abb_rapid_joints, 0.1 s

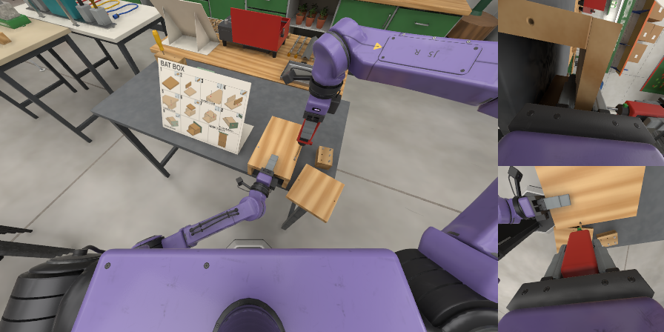R joints 132 43 60 108 86 104 -45, 457 -178 264, -2 -4 -100, 92 -39 0, 46. L joints 10 15 115 105 -81 50 158, 459 -97 79, 91 -41 0, 0 0 100, 22. Torso joints 797. Base. Head 0 60. Camera 113 1 636, 50 0 -87, 0 -100 0
T_ROB_R: MoveAbsJ [132.4,43.3,60.2,107.6,85.6,103.8,-45.0], vmax, fine, tool0;
T_ROB_R: g_MoveTo 46.0;
T_ROB_L: MoveAbsJ [10.4,14.9,114.5,105.3,-81.2,49.9,158.4], vmax, fine, tool0;
T_ROB_L: g_MoveTo 22.1;
Set_torso [797.4];
Set_base [0.0,0.0,0.0];
Set_head [-0.1,60.3];

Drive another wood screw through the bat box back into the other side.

T_ROB_R: MoveAbsJ [130.9,43.7,59.8,107.7,85.7,102.4,-44.2], vmax, fine, tool0;
T_ROB_R: g_MoveTo 35.9;
T_ROB_L: MoveAbsJ [10.6,14.7,114.5,104.5,-83.1,49.6,160.4], vmax, fine, tool0;
T_ROB_L: g_MoveTo 0.2;
Set_torso [796.3];
